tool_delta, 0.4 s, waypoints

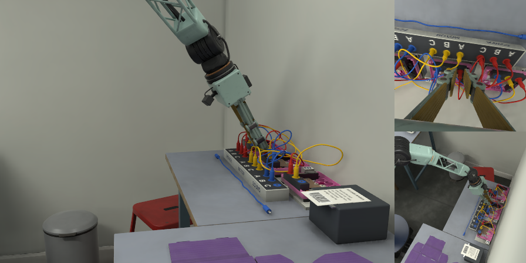R 188 302 1204, 49 86 9, -19 0 98, 20. Base. Camera 385, 0 21 98, 100 0 0

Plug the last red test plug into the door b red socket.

R500499465500502499500 B500500500
